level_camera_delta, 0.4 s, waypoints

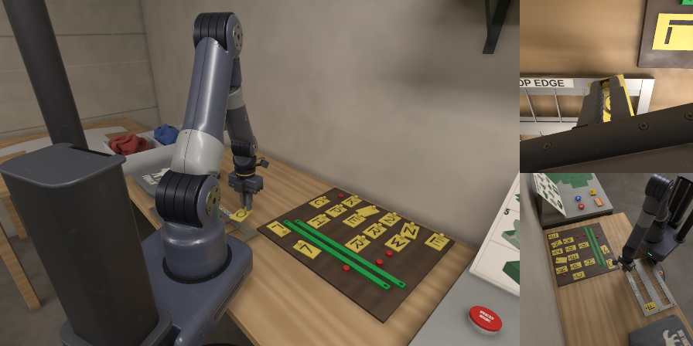R -53 549 846, 0 100 0, 85 0 -53, 11. Base. Camera 625, -1 45 89, 100 1 0

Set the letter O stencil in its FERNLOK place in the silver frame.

R459519483500532500496 B500500500
